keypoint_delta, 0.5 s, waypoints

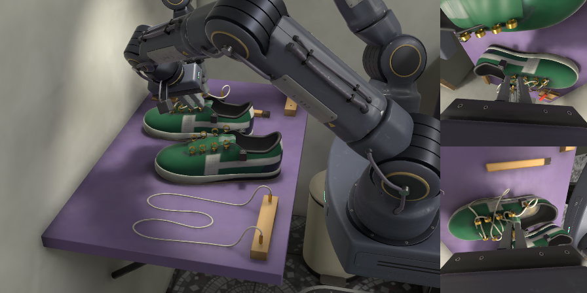R -43 527 1084, 23 95 -19, 93 -28 -26, 5. L -57 532 1023, 37 78 50, -93 28 25, 13. Base. Camera 645, 0 54 84, 100 0 0

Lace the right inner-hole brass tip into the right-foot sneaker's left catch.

R497499488511501523502504526 L501510490500489517500490517
